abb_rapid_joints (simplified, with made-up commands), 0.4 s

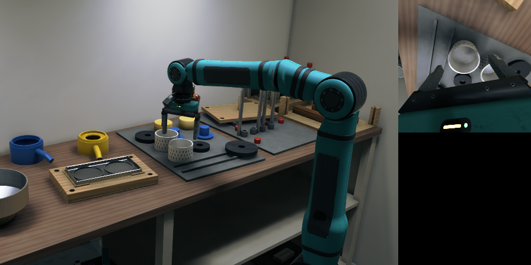R joints -30 -4 103 0 81 73, 542 283 111, 0 1 -100, 67 74 0, 106. Base. Camera -971 903 749, 85 -39 -36, -40 -92 6
MoveAbsJ [-30.4,-3.8,102.6,0.2,80.9,72.6], v10, fine, tool0;
g_MoveTo 106.0;
Set_base [0.0,0.0,0.0];

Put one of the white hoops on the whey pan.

MoveAbsJ [-29.7,-3.7,103.9,-0.1,79.6,71.2], v40, fine, tool0;
Set_base [0.0,-0.1,0.0];
